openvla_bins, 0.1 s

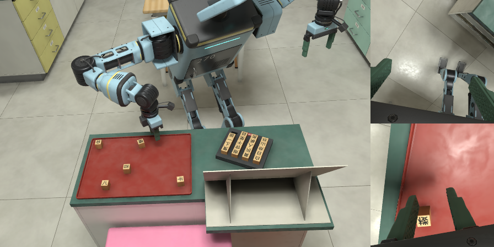R -126 44 1357, 8 70 71, 47 60 -65, 40. L 541 -304 1339, 8 70 71, -91 33 -23, 110. Base. Camera 1056, -8 -70 -71

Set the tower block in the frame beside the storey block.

113 130 130 128 132 133 93 128 128 128 128 128 128 255 128 128 128
